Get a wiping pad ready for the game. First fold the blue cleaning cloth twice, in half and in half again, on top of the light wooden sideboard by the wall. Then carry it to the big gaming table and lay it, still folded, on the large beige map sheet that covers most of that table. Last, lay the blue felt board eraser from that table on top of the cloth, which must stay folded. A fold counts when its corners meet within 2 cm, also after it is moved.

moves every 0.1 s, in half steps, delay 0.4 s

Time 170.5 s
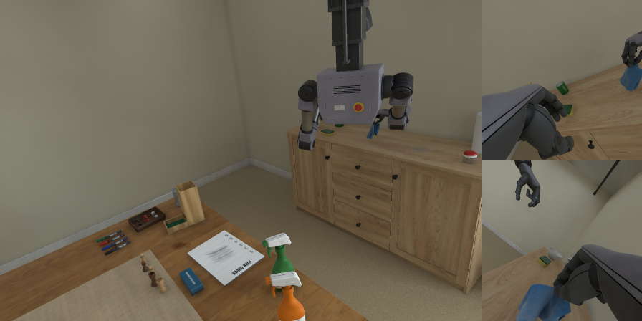C523 R709684775467585540446448566000t514539625i521550626m505548625r488543556l472540551e700650672 L620659776518598513453520414035t515478624i523428625m505428625r489460566l473462559e574670694

R523498510490520529500
R523500510492522527500
R521500508492522527500
R521500508492520527500
R523498510492520527500
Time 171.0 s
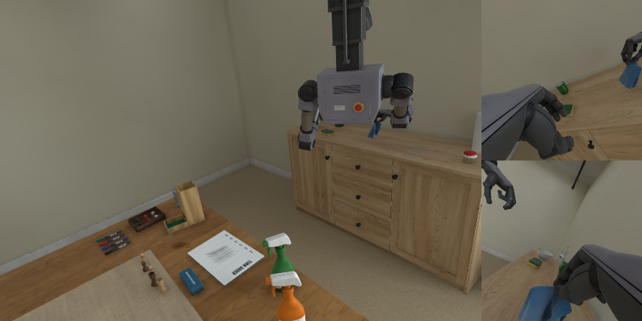C523 R714683777455580540468444576000t514539625i521550626m505548625r488543556l472540551e704649672 L620659776518598513453520414035t515478624i523428625m505428625r489460566l473462559e574670694

R521500510492520525500
R513500507495512518500
R504500502498504506500
hold
hold
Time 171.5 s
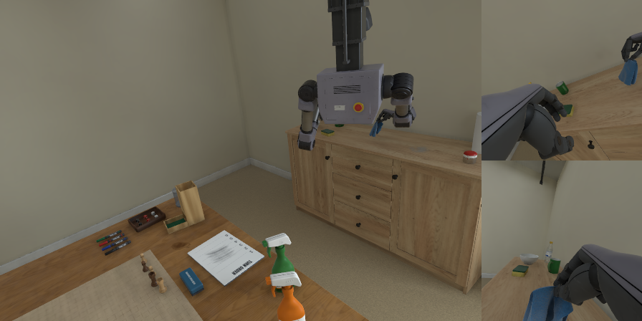C523 R719682780443570544498446584000t514539625i521550626m505548625r488543556l472540551e708648671 L620659776518598513453520414035t515478624i523428625m505428625r489460566l473462559e574670694

hold
R500500500
hold
hold
hold
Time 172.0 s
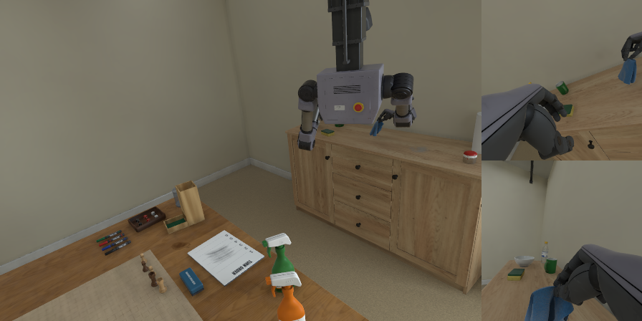C523 R720682780441568545504448585000t514539625i521550626m505548625r488543556l472540551e708647671 L620659776518598513453520414035t515478624i523428625m505428625r489460566l473462559e574670694

hold
hold
hold
hold
hold
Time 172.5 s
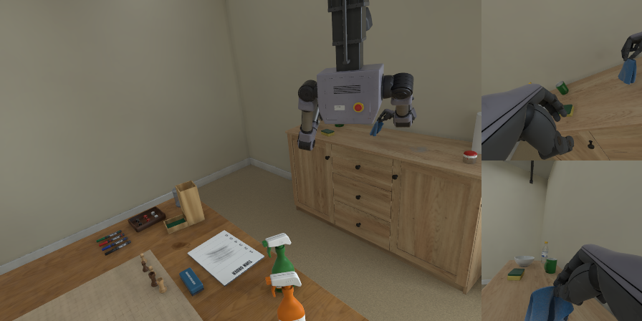C523 R720682780442568545504447585000t514539625i521550626m505548625r488543556l472540551e708647671 L620659776518598513453520414035t515478624i523428625m505428625r489460566l473462559e574670694

R504500480493494491500
R509498459486490481500
R512498447482488476500
R512500449480486476500
R512498449480486476500
R512498449482486476500
R510500447480486476500
R510498447480486474500
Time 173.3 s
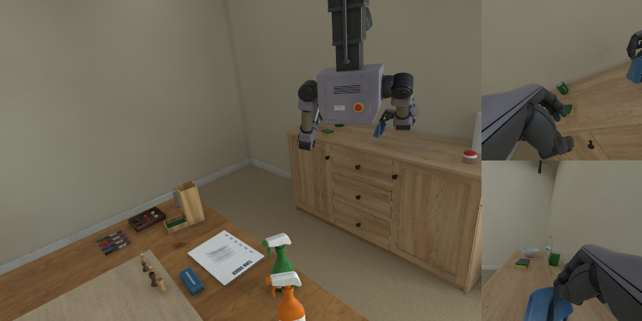C523 R722682773447577535493455589000t514539625i521551626m505548625r488543556l472540551e707651667 L620659776518598513453520414035t515478624i523428625m505428625r489460566l473462559e574670694

R510498449480484474500
R510500449480484476500
R510500449480486476500
R510500449480486476500
R508500449480484476500
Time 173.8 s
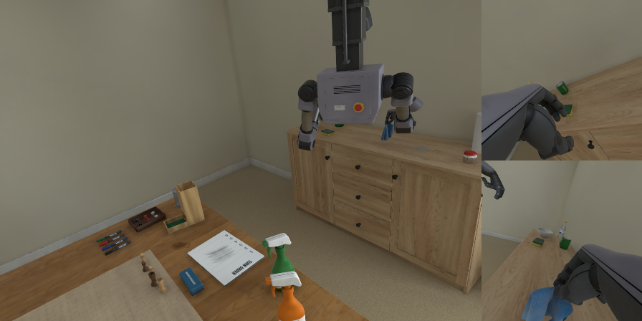C523 R726683758464592514474475593000t514539625i521551626m505548625r488543556l472540551e706654664 L620659776518598513453520414035t515478624i523428625m505428625r489460566l473462559e574670694

R508502449480484476500
R510502447480486474500
R510502447480486474500
R508502449480486474500
R508502451480486476500
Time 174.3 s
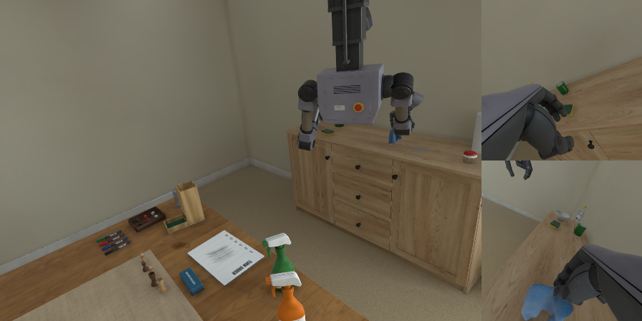C523 R730683743485599494459499591000t514539625i521551626m505548625r488543556l472540551e703656663 L620659776518598513453520414035t515478624i523428625m505428625r489460566l473462559e574670694

R508502456482486478500
R507502464485490483500
R504500478491494491500
hold
hold
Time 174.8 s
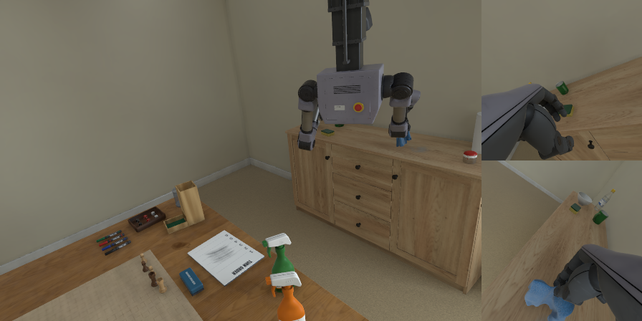C523 R733683728510597476451525583000t514539625i521551626m505548625r488543556l472540551e697658662 L620659776518598513453520414035t515478624i523428625m505428625r489460566l473462559e574670694

hold
hold
hold
hold
hold
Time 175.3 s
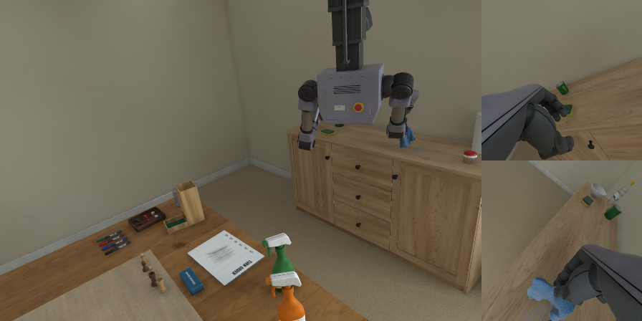C523 R735683722519594471449535579000t514539625i521551626m505548625r488543556l472540551e695659662 L620659776518598513453520414035t515478624i523428625m505428625r489460566l473462559e574670694

hold
hold
hold
hold
hold
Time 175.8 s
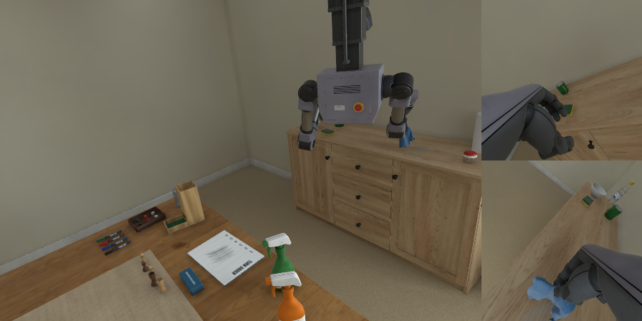C523 R735683723519594470449535579000t514539625i521551626m505548625r488543556l472540551e695659662 L620659776518598513453520414035t515478624i523428625m505428625r489460566l473462559e574670694

R491516517500500498500
R479532534
R472538544
R472540546
R472538546
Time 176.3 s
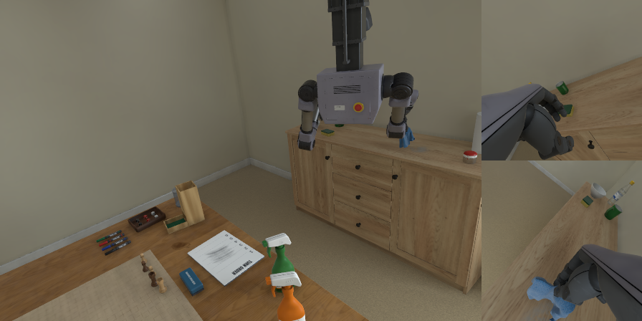C523 R735683723519594470449535579000t514539625i521551626m505548625r488543556l472540551e695659662 L620659776518598513453520414035t515478624i523428625m505428625r489460566l473462559e574670694

R470538548
R468538548
R470538546
R470536546
R470536544
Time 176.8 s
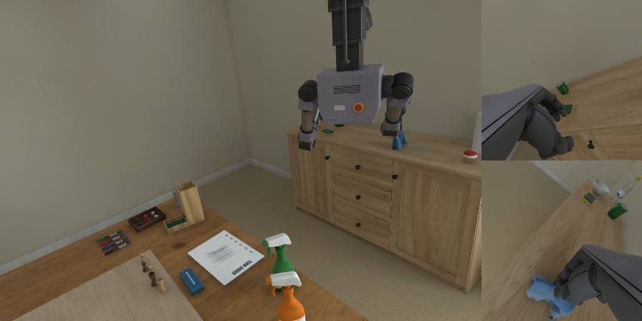C523 R728693733519593470449536579000t514539625i521551626m505548625r488543556l472540551e688656668 L620659776518598513453520414035t515478624i523428625m505428625r489460566l473462559e574670694

R472532542
R475528536
R477526536
R477526536
R479524534
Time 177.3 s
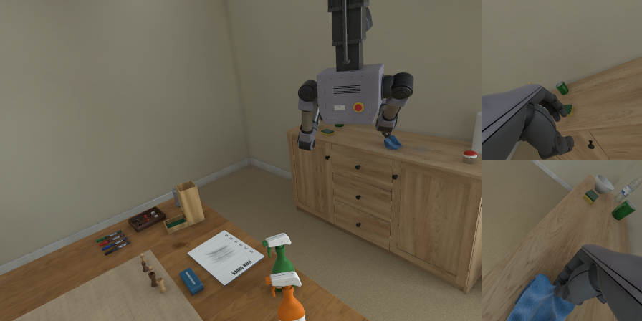C523 R720703746519593470449536579000t514539625i521551626m505549625r488543556l472540551e685651675 L620659776518598513453520414035t515478624i523428625m505428625r489460566l473462559e574670694

R482522529
R489512515
R496504506
hold
hold
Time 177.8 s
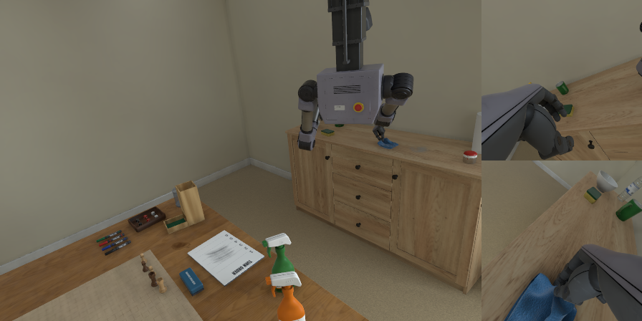C523 R714711755519593470449536578000t514539625i521551626m505549625r488543556l472540551e685644682 L620659776518598513453520414035t515478624i523428625m505428625r489460566l473462559e574670694

Rt505534483m500485490
Rt504524489i499489495m500492494r500499502l500500502
Rt502505497i500505500m500506498r500499505l501498505
Rt501490500i501512500m500515500r500498509l500499506
Rt501487500i501514500m500516500r500498508l500499505
Rt500485501i501513499m500513501r500499505l500499505
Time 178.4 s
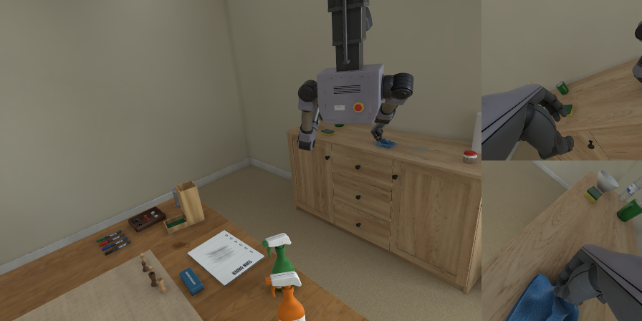C523 R712712758519594471449535579000t514539625i521551626m505549625r488543556l472540551e685642684 L620659776518598513453520414035t515478624i523428625m505428625r489460566l473462559e574670694

Rt500494500i501505499m500505500r500500502l500499503
Rr500500501
R500498500t500499500i500500501m500501500
R500484502502500502500t500497500i500503500m500503500
R500470502506500504500t500498500i500502500m500502500
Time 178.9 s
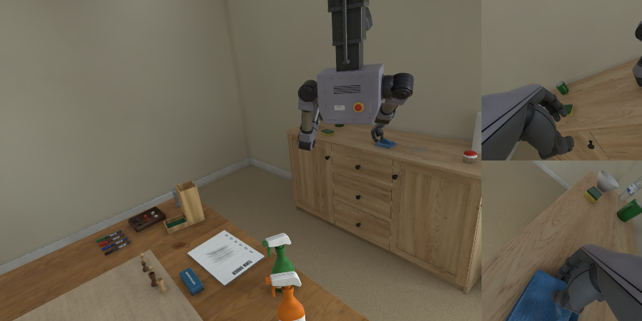C523 R712712758519594470449535579021t515529624i522565626m505565625r489540565l473538558e685642684 L620659776518598513453520414035t515478624i523428625m505428625r489460566l473462559e574670694

R502462496509500507500t500495500i500504499m500504500
R509462489511500507500t500498500i500502500m500501500
R522466476517500511500t500495500i500505500m500504500
R531470466519500514500t500498500i500502500m500502500
R533476463519500514500t500495500i500505500m500505500
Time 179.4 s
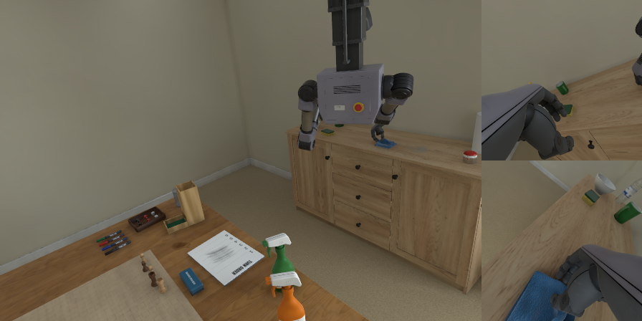C523 R712709758518594472449533579028t515525624i522568625m505569625r489540566l473538559e684643683 L620659776518598513453520414035t515478624i523428625m505428625r489460566l473462559e574670694

R527480470515500511500t500493500i501507500m500507500
R515488483507500507500
R506496495
R500500500500500500500
R500500500
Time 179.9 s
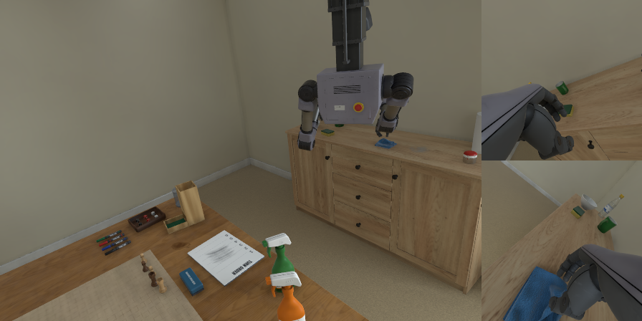C523 R718700752508599488446515583038t515521624i523573625m505573625r489540566l473538559e687653672 L620659776518598513453520414035t515478624i523428625m505428625r489460566l473462559e574670694

R502500500500502500500t500499500m500501500
R504502500503512506500
R508504501505524510500t500498500i500501500m500501500
R508506499505532512500m500501500
R508506499505532514500i500502500m500502500
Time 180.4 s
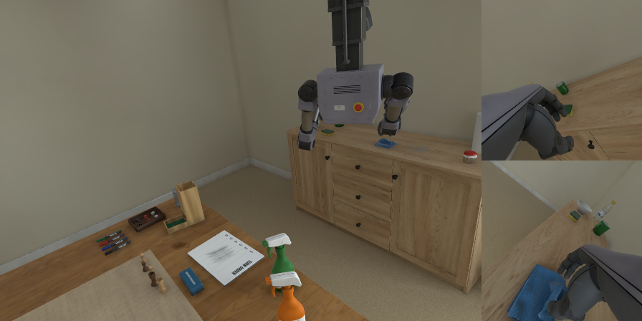C523 R719699750506599491446510584050t515515624i523579625m505579625r489540566l473538559e688655669 L620659776518598513453520414035t515478624i523428625m505428625r489460566l473462559e574670694

R508506499505532514500t500499500
R510506499505532512500t500499500
R508506499507532513500i500501500
R506506499507530513500t500498500i500501500m500501500
R508506499505530512500i500501500
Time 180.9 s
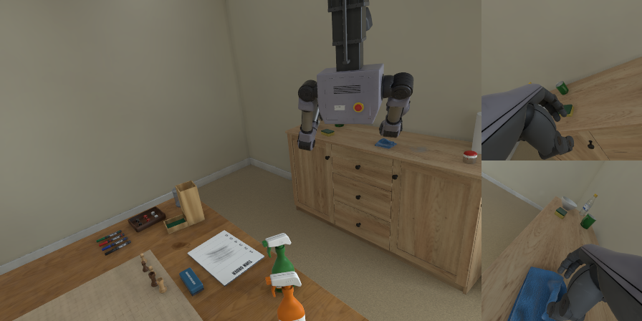C523 R721699750495600495464503593053t515513624i524580625m505581625r489540566l473538559e689658665 L620659776518598513453520414035t515478624i523428625m505428625r489460566l473462559e574670694

R508506499505532512500i500501500m500501500
R508504499505532512500t500499500i500502500m500501500
R508506497505530512500t500499500m500502500
R508506499507530513500t500498500
R508506499507532513500
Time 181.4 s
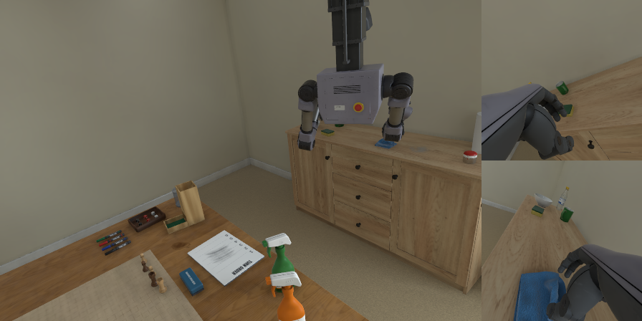C523 R722701750483598503493496600056t515511624i524582625m505582625r489540566l473538559e689662659 L620659776518598513453520414035t515478624i523428625m505428625r489460566l473462559e574670694

R506506497505532512500i500501500m500501500
R506506499505532514500t500499500
R508506499505530512500t500499500i500502500m500502500
R508508499505532512500t500499500
R506508497505532512500t500498500i500502500
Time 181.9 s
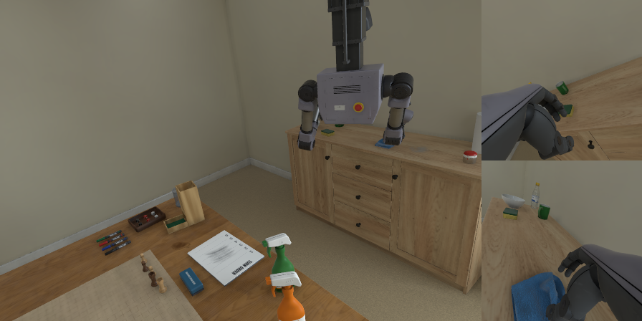C523 R724702750473595515523491597060t515509624i524584625m505584625r489540566l473538559e687665654 L620659776518598513453520414035t515478624i523428625m505428625r489460566l473462559e574670694

R504506496505530512500
R506506499505530512500t500498500m500501500
R506504500505530512500
R504504498503520508500
R500502498502506502500
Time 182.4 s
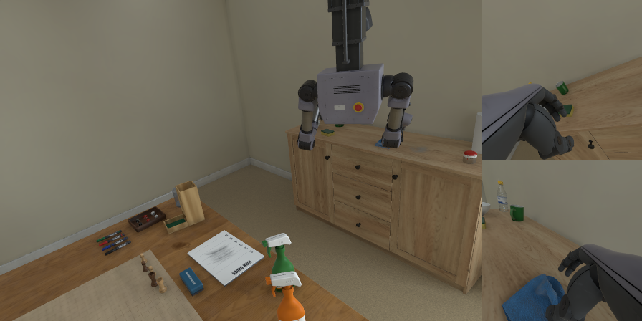C523 R726704750468591528551492585063t515508624i524586625m505586625r489540566l473538559e683667650 L620659776518598513453520414035t515478624i523428625m505428625r489460566l473462559e574670694

R500500500
hold
R500502502
R502514502
R504526504
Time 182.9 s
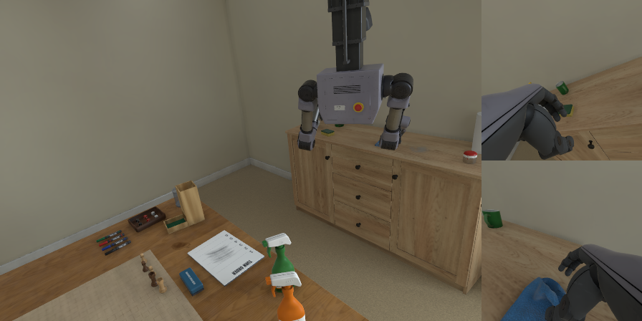C523 R727705750467587538568494573066t515506624i524587625m505587625r489540566l473538559e679668648 L620659776518598513453520414035t515478624i523428625m505428625r489460566l473462559e574670694

R505530506
R507528509
R509518509
R511508509
R513500509
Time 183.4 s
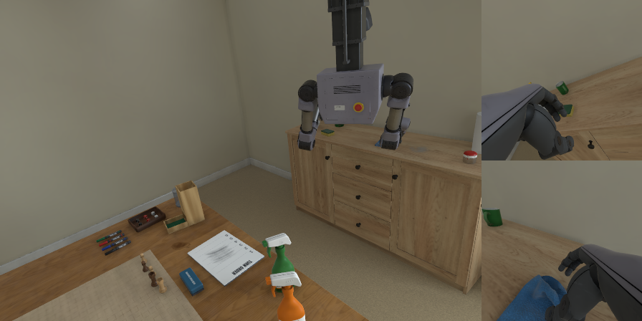C523 R728708751467587537567494574066t515506624i524587625m505587625r489540566l473538559e680668648 L620659776518598513453520414035t515478624i523428625m505428625r489460566l473462559e574670694

R513498509
R513498509
R513498509
R515496509
R513496507
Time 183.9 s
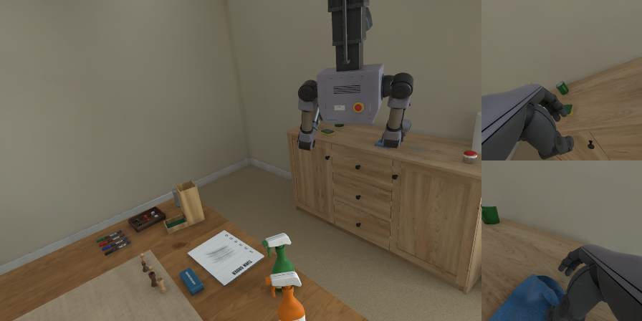C523 R731712753467587538567494574066t515506624i524587625m505587625r489540566l473538559e683667650 L620659776518598513453520414035t515478624i523428625m505428625r489460566l473462559e574670694

R508498505
hold
hold
hold
R498500498498500500500t500502500i500498500m500499500
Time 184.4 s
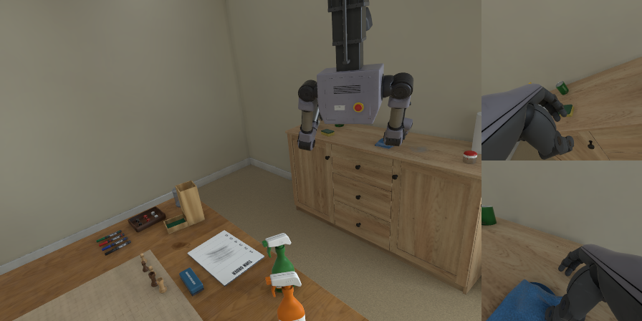C523 R734711755467587537567494574066t515506624i524587625m505587625r489540566l473538559e687666653 L620659776518598513453520414035t515478624i523428625m505428625r489460566l473462559e574670694

R498502498496500502500t501507500i500496500m500497500r500500499l500500499
R498504498t500502500i500498500m500499500r500500501l500500501
R498504496498502502500t500503500i500496500m500496500r500500501l500500501
R497504494496502504500t500504500i500496500m500495500r500500501l500500501
R497502494496500504500i499495500
R498500496496500502500t500504500i500495500m500495500r500500499l500500499
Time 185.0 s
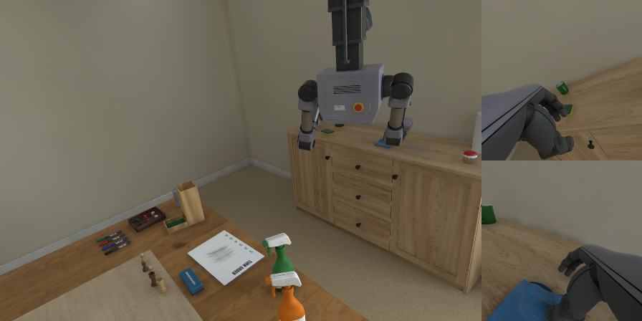C523 R734711755467587536568495574060t515510624i524584625m505585625r489540566l473538559e687665653 L620659776518598513453520414035t515478624i523428625m505428625r489460566l473462559e574670694

R498502496496500502500t500504500i500495500m500495500
R496504496t500504500i500495500
R498504496496500502500t500504500i500496500m500496500
R498502496496500502500t500504500i500496500m500496500
R498502496498500502500t500504500m500496500
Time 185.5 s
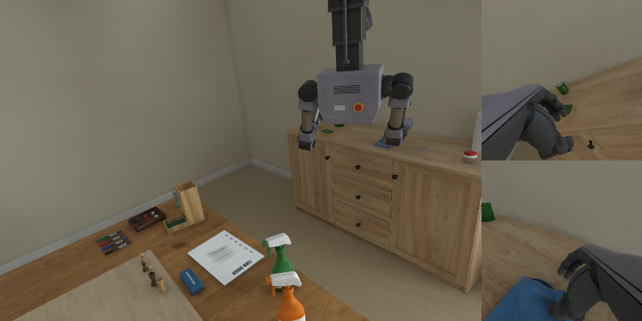C523 R733712754465587533568499573049t515515624i523578625m505579625r489540566l473538560e687665653 L620659776518598513453520414035t515478624i523428625m505428625r489460566l473462559e574670694

R498502498498500502500t500501500i500500501m500500501
Rt500505499i500498500m500498500r500500499l500500499
Rt500501500i500499500m500499500r500500501l500500501
Rt500502500i500498500r500500501l500500501
Rt500506499i500496499m500497499r500500499l500500499
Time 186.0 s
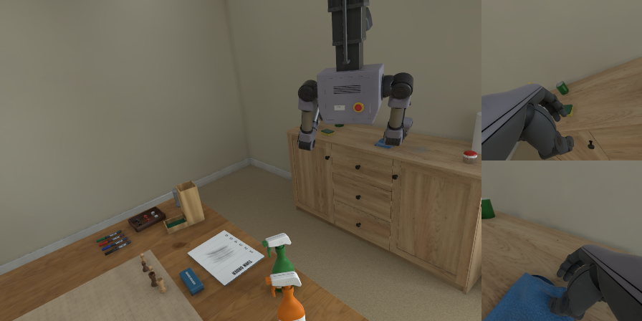C523 R733713752463588531568503573037t515520624i523572625m505573625r489540566l473538559e687665653 L620659776518598513453520414035t515478624i523428625m505428625r489460566l473462559e574670694

Rt500499500i500499500m500500501r500500499l500500499
R500500498t500501500i500499500m500497500r500500499l500501500
R498498496500498500500t500501500i500499500m500499500l500500501
R497498494t500507499i500496500m500497499r500500499l500500499
R497500494t500501500i500497500m500497500r500500501l500499500
R497500494t500502500i500496500m500496500
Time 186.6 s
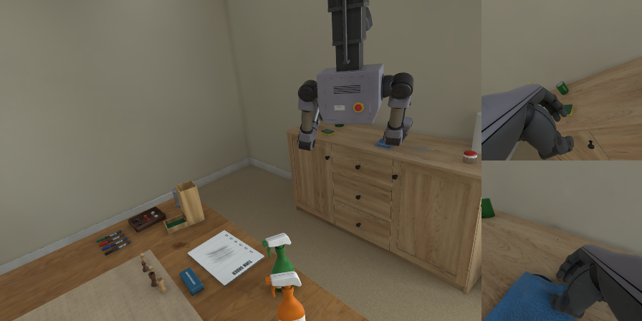C523 R733713753463588531568503573030t515525624i522569625m505570625r489540565l473538559e687665653 L620659776518598513453520414035t515478624i523428625m505428625r489460566l473462559e574670694

R499498494t500501501i500497500m500496500l500500501
R498498496i500496500m500496500
R498498496t500503500i500496500m500496500
R496496496t500504500i500496500m500496500
Rt500504500i500496500m500496500
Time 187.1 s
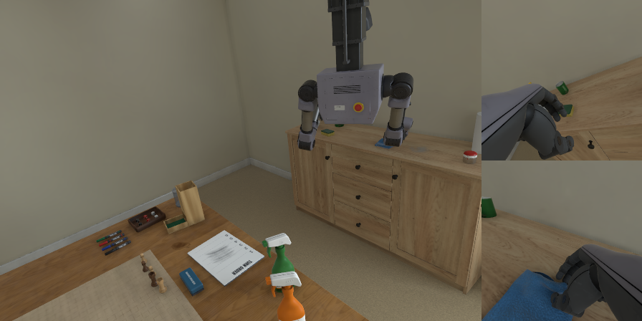C523 R732712751463588530568503574025t515527624i522566625m505567625r489540566l473537559e686666652 L620659776518598513453520414035t515478624i523428625m505428625r489460566l473462559e574670694

R498498498i500496500m500496500
R498496498t500504500i500496500m500496500
R498496496t500504500i500495500m500496500
R498496496t500504500i500495500m500496500
Rt500504500i500495500m500495500
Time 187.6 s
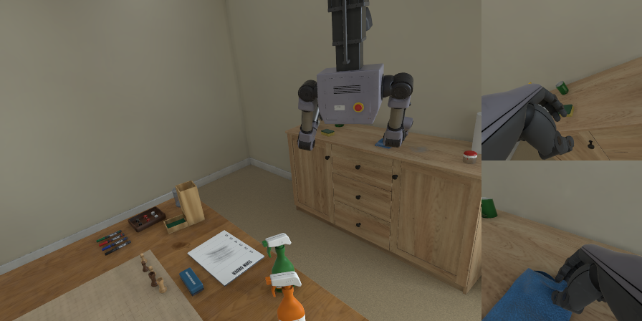C523 R731712750463588530568503574014t515531624i522560625m505561625r489540566l473537560e686666651 L620659776518598513453520414035t515478624i523428625m505428625r489460566l473462559e574670694

Rt500504500i499494500m500495500
Rt500505500i499494499m500495500
Rt500505500i499494499m500495500
Rt500506499m500495500
Rt500508499
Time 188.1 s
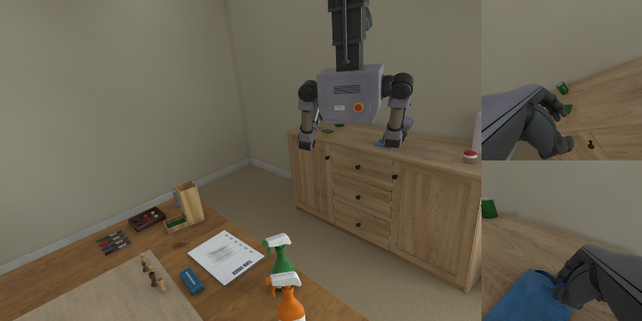C523 R731711749463588530568503574003t515536624i521554626m505554625r489540566l473537560e685667650 L620659776518598513453520414035t515478624i523428625m505428625r489460566l473462559e574670694

Rt501509497i500495498m500497498
Rt502517495i499491497m500495497r500500497l500500498
Rt503526489i499486494m500489493
Rt505537482i498481491m500485490r500500497l500500497
R498486498504500500500r500500497
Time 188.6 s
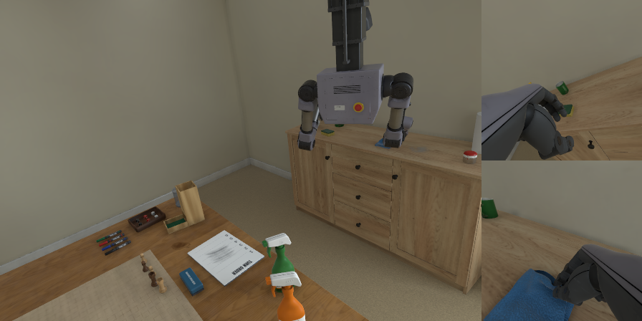C523 R731711749463588530568503574000t514537626i521551626m505549626r489540566l473537560e685667650 L620659776518598513453520414035t515478624i523428625m505428625r489460566l473462559e574670694

R495466494510500499500r500500497l500500498
R493454491512500497500r500500497l500500498
R493450491512500497500r500500497l500500498
R497440494510500499500l500500498
R501432492r500501497l500501498
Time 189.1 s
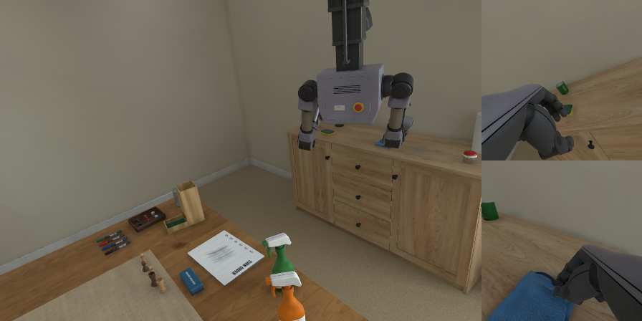C523 R731708749463587532568501574000t514539625i521551626m505547625r489540562l473538556e685667650 L620659776518598513453520414035t515478624i523428625m505428625r489460566l473462559e574670694

R505422490l500501498
R505418488l500501498
R507420489r500501499
R507420489r500502499l500501499
R507422489l500501499
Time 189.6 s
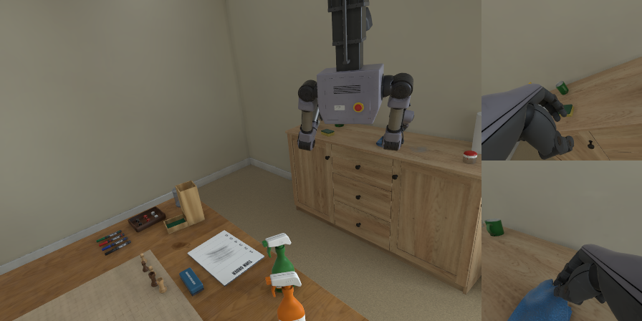C523 R730692747465585539568494573000t514539625i521551626m505547624r488541557l473538553e682669646 L620659776518598513453520414035t515478624i523428625m505428625r489460566l473462559e574670694

R509420489
R509428491l500501499
R507440493
R502462494
R502484496
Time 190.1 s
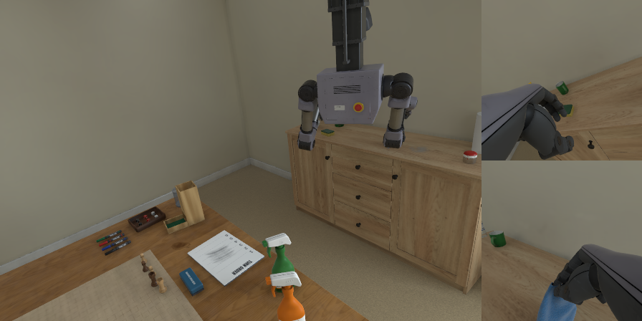C523 R731671744465585539568494573000t514539625i521551626m505547624r488543556l472539551e685667649 L620659776518598513453520414035t515478624i523428625m505428625r489460566l473462559e574670694

hold
R500500500
hold
hold
hold
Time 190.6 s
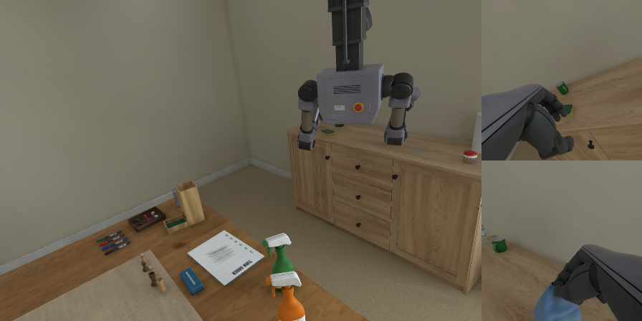C523 R733660742465585539568495573000t514539625i521551626m505547624r488543556l472540551e689665653 L620659776518598513453520414035t515478624i523428625m505428625r489460566l473462559e574670694

hold
hold
hold
hold
hold
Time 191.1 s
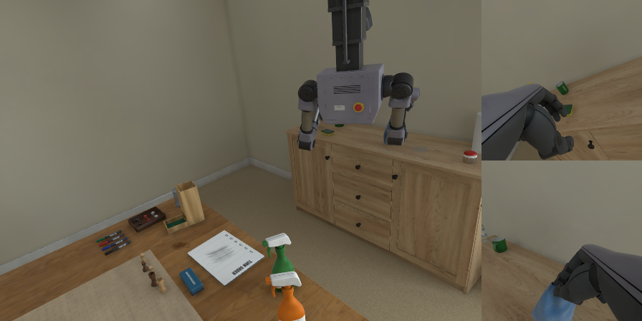C523 R733660742464585539568495573000t514539625i521551626m505547624r488543556l472540551e689665653 L620659776518598513453520414035t515478624i523428625m505428625r489460566l473462559e574670694

hold
hold
hold
hold
hold
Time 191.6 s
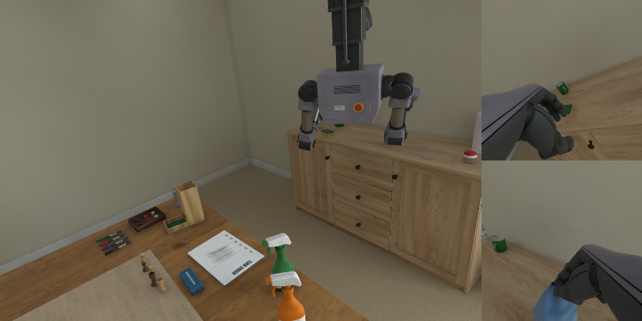C523 R733660742464585539568495573000t514539625i521551626m505547624r488543556l472540551e689665653 L620659776518598513453520414035t515478624i523428625m505428625r489460566l473462559e574670694

hold
hold
hold
hold
hold
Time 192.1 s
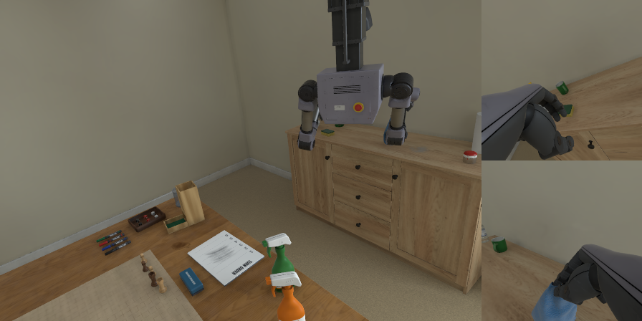C523 R733660742464585539568495573000t514539625i521551626m505547624r488543556l472540551e689665653 L620659776518598513453520414035t515478624i523428625m505428625r489460566l473462559e574670694

hold
hold
hold
hold
hold
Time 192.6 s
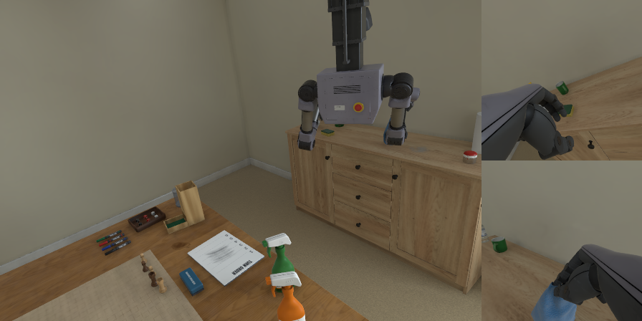C523 R733660742464585539568495573000t514539625i521551626m505547624r488543556l472540551e689665653 L620659776518598513453520414035t515478624i523428625m505428625r489460566l473462559e574670694

hold
hold
hold
hold
hold
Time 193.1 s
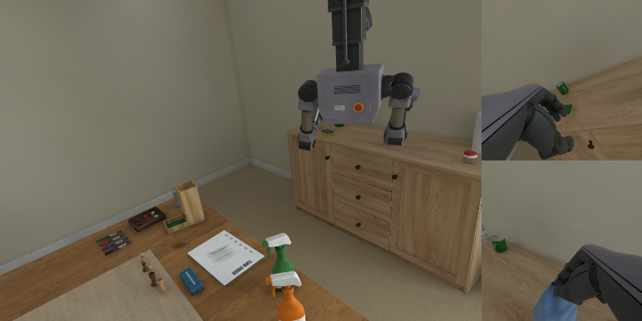C523 R733660742464585539568495573000t514539625i521551626m505547624r488543556l472540551e689665653 L620659776518598513453520414035t515478624i523428625m505428625r489460566l473462559e574670694

hold
hold
hold
hold
hold
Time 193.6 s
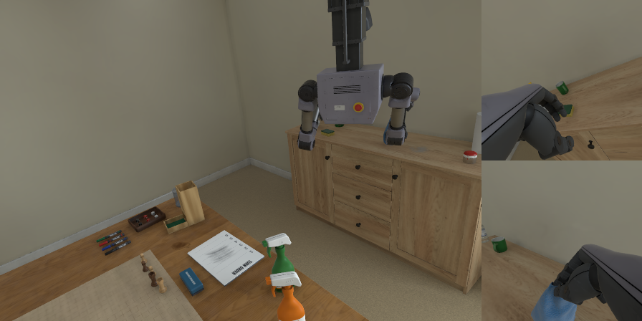C523 R733660742464585539568495573000t514539625i521551626m505547624r488543556l472540551e689665653 L620659776518598513453520414035t515478624i523428625m505428625r489460566l473462559e574670694

hold
hold
hold
hold
hold
